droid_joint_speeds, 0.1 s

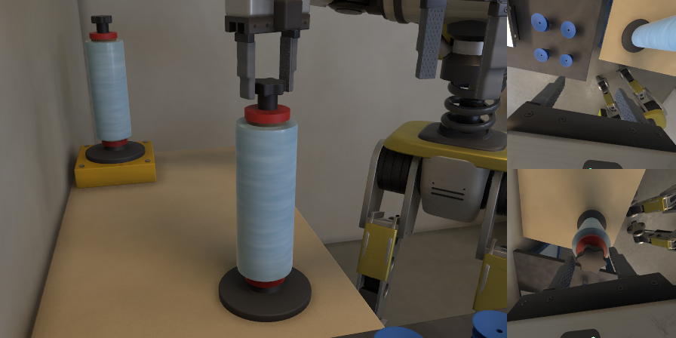R joints 103 50 -90 112 -79 96 -13, 403 -196 336, 0 0 -100, -97 26 0, 63. L joints 108 20 -91 87 -73 96 -157, 447 49 381, 0 0 -100, -71 -71 0, 93. Torso joints 450. Base. Camera 968 138 470, -79 -50 -36, -53 85 0

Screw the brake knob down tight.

[-0.14, 0.01, 0.17, 0.00, -0.06, 0.09, -2.02, 0.42, 0.00, -0.01, 0.00, -0.01, 0.00, 0.00, 0.00, 0.15, 0.000, 0.000, 0.000, 0.00]
